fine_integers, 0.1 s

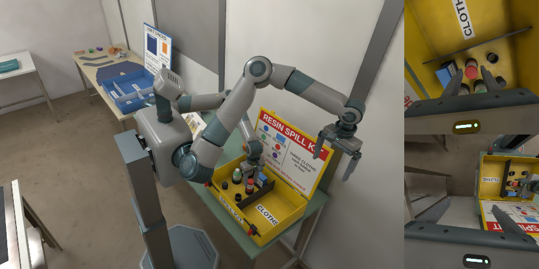R 541 -481 1345, 0 0 -100, 0 100 0, 128. L 452 -137 958, 0 0 -100, -100 7 0, 54. Base. Camera -215 -876 2094, 35 70 -63, 88 -48 -4
54115,-48056,134502,5,-31392,-17,12800,45249,-13669,95814,-21366,23001,-33,5438,0,0,0

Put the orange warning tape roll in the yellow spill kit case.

54104,-48040,134508,2,-31402,5,12800,45223,-13349,100492,-21372,22990,-20,5438,1,-4,1
